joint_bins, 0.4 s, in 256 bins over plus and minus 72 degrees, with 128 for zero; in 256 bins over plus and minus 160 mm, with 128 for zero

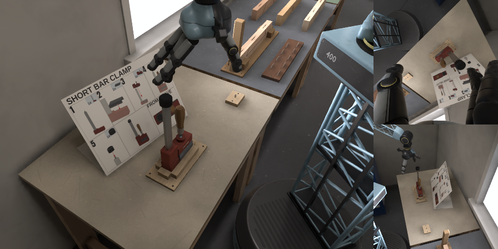R joints -49 57 -89 132 -115 -69 106, 503 -126 421, 1 1 -100, 100 -6 1, 152, tips 0 -92 176, 30 122 159, 0 91 178, -30 125 157. Torso joints 741. Camera 733 445 837, -22 -67 -71, -95 31 0

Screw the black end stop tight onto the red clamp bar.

done
